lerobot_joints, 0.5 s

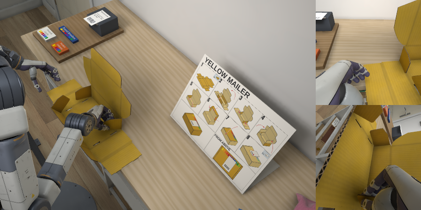R joints -18 23 -33 117 5 -42 -42, 356 -82 892, 49 -18 -85, 32 95 -1, 0, tips 14 34 123, 21 46 124, 5 45 125, -12 46 121, -27 48 108. L joints -45 59 -17 119 -22 -12 111, 269 245 908, 7 -60 -79, -98 -20 6, 78, tips 15 0 124, 21 -93 125, 4 -94 125, -12 -94 122, -28 -95 107. Torso joints 899. Base. Camera 72 -798 1907, 38 51 -77, 80 -60 0
{"right_j1.pos": -18.0, "right_j2.pos": 23.1, "right_j3.pos": -33.3, "right_j4.pos": 116.8, "right_j5.pos": 4.9, "right_j6.pos": -42.4, "right_j7.pos": -41.8, "right_grip.pos": 0, "right_thumb_x.pos": 13.8, "right_thumb_y.pos": 34.4, "right_thumb_z.pos": 123.4, "right_index_x.pos": 20.7, "right_index_y.pos": 46.4, "right_index_z.pos": 124.3, "right_middle_x.pos": 4.9, "right_middle_y.pos": 45.4, "right_middle_z.pos": 124.6, "right_ring_x.pos": -11.7, "right_ring_y.pos": 45.7, "right_ring_z.pos": 120.7, "right_little_x.pos": -26.7, "right_little_y.pos": 47.5, "right_little_z.pos": 108.4, "left_j1.pos": -45.3, "left_j2.pos": 58.7, "left_j3.pos": -16.6, "left_j4.pos": 118.6, "left_j5.pos": -21.8, "left_j6.pos": -11.7, "left_j7.pos": 110.9, "left_grip.pos": 81, "left_thumb_x.pos": 14.8, "left_thumb_y.pos": -0.3, "left_thumb_z.pos": 124.3, "left_index_x.pos": 20.6, "left_index_y.pos": -93.3, "left_index_z.pos": 125.0, "left_middle_x.pos": 3.9, "left_middle_y.pos": -93.6, "left_middle_z.pos": 125.0, "left_ring_x.pos": -12.5, "left_ring_y.pos": -94.0, "left_ring_z.pos": 121.7, "left_little_x.pos": -27.6, "left_little_y.pos": -94.7, "left_little_z.pos": 107.0, "t1.pos": 899.2, "forward.pos": 0.0, "left.pos": 0.0, "turn_left.pos": 0.0}

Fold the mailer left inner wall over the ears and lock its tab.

{"right_j1.pos": -17.5, "right_j2.pos": 23.1, "right_j3.pos": -33.5, "right_j4.pos": 115.9, "right_j5.pos": 5.4, "right_j6.pos": -42.5, "right_j7.pos": -41.8, "right_grip.pos": 0, "right_thumb_x.pos": 16.9, "right_thumb_y.pos": 72.5, "right_thumb_z.pos": 103.4, "right_index_x.pos": 18.0, "right_index_y.pos": 24.5, "right_index_z.pos": 112.4, "right_middle_x.pos": 5.0, "right_middle_y.pos": 33.4, "right_middle_z.pos": 116.9, "right_ring_x.pos": -11.3, "right_ring_y.pos": 43.8, "right_ring_z.pos": 120.0, "right_little_x.pos": -27.1, "right_little_y.pos": 47.4, "right_little_z.pos": 109.1, "left_j1.pos": -46.4, "left_j2.pos": 34.6, "left_j3.pos": -5.9, "left_j4.pos": 93.9, "left_j5.pos": -24.3, "left_j6.pos": 24.0, "left_j7.pos": 108.4, "left_grip.pos": 81, "left_thumb_x.pos": 14.7, "left_thumb_y.pos": -0.4, "left_thumb_z.pos": 124.3, "left_index_x.pos": 20.6, "left_index_y.pos": -92.9, "left_index_z.pos": 125.5, "left_middle_x.pos": 3.9, "left_middle_y.pos": -93.1, "left_middle_z.pos": 125.0, "left_ring_x.pos": -12.4, "left_ring_y.pos": -93.8, "left_ring_z.pos": 121.7, "left_little_x.pos": -27.5, "left_little_y.pos": -94.5, "left_little_z.pos": 107.0, "t1.pos": 899.1, "forward.pos": 0.0, "left.pos": 0.2, "turn_left.pos": 0.0}
